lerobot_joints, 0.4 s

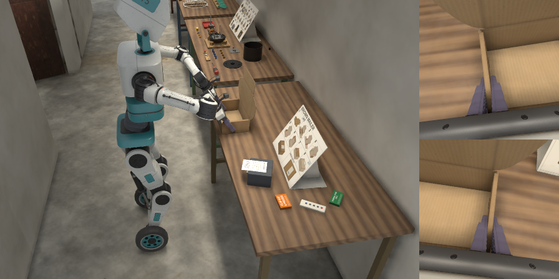R joints 83 34 -110 115 -141 71 -84, 503 -121 854, 55 0 -84, 0 -100 0, 9. L joints 63 36 -88 114 -149 81 -97, 501 115 848, 55 0 -84, 0 -100 0, 9. Torso joints 387. Base. Camera 86 -1776 2039, 14 79 -60, 98 -18 -1
{"right_j1.pos": 82.9, "right_j2.pos": 34.1, "right_j3.pos": -109.7, "right_j4.pos": 114.7, "right_j5.pos": -140.9, "right_j6.pos": 71.4, "right_j7.pos": -84.3, "right_grip.pos": 7, "left_j1.pos": 63.1, "left_j2.pos": 35.6, "left_j3.pos": -88.3, "left_j4.pos": 114.2, "left_j5.pos": -148.7, "left_j6.pos": 80.7, "left_j7.pos": -97.1, "left_grip.pos": 7, "t1.pos": 387.0, "forward.pos": 0.0, "left.pos": 0.0, "turn_left.pos": 0.0}

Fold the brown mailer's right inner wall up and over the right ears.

{"right_j1.pos": 82.9, "right_j2.pos": 33.5, "right_j3.pos": -109.4, "right_j4.pos": 112.2, "right_j5.pos": -140.1, "right_j6.pos": 70.1, "right_j7.pos": -85.7, "right_grip.pos": 6, "left_j1.pos": 63.5, "left_j2.pos": 34.9, "left_j3.pos": -88.1, "left_j4.pos": 111.6, "left_j5.pos": -148.0, "left_j6.pos": 79.5, "left_j7.pos": -98.1, "left_grip.pos": 20, "t1.pos": 386.9, "forward.pos": 0.1, "left.pos": 0.0, "turn_left.pos": 0.0}
